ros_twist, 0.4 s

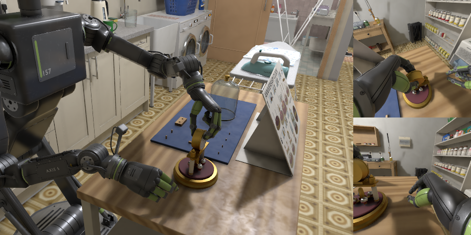R 587 -127 62, 57 49 -66, 82 -36 45, 0, tips 15 37 124, 16 57 126, 6 44 75, -10 40 66, -21 39 59. L 604 32 152, 1 -50 -87, -100 4 -4, 23, tips 15 -27 124, 24 -65 125, 7 -64 126, -10 -42 56, -22 -41 51. Base. Camera 814 -677 596, -34 81 -47, 91 41 6

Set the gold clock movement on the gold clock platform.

right_twist: {linear: {x: 0.000, y: 0.000, z: 0.000}, angular: {x: 0.00, y: 0.00, z: 0.00}}
right_gripper: {position: 0.000}
right_thumb: {thumb_x: 0.000, thumb_y: 0.000, thumb_z: 0.000}
right_index: {index_x: 0.000, index_y: 0.000, index_z: 0.000}
right_middle: {middle_x: 0.000, middle_y: 0.000, middle_z: 0.000}
right_ring: {ring_x: 0.000, ring_y: 0.000, ring_z: 0.000}
right_little: {little_x: 0.000, little_y: 0.000, little_z: 0.000}
left_twist: {linear: {x: 0.000, y: 0.000, z: 0.001}, angular: {x: 0.00, y: 0.00, z: 0.00}}
left_gripper: {position: 0.045}
left_thumb: {thumb_x: 0.000, thumb_y: 0.027, thumb_z: 0.001}
left_index: {index_x: 0.000, index_y: -0.032, index_z: 0.000}
left_middle: {middle_x: 0.000, middle_y: -0.035, middle_z: -0.002}
left_ring: {ring_x: -0.001, ring_y: 0.005, ring_z: 0.014}
left_little: {little_x: 0.001, little_y: 0.007, little_z: 0.008}
cmd_vel: {linear: {x: 0.000, y: 0.000}, angular: {z: 0.000}}
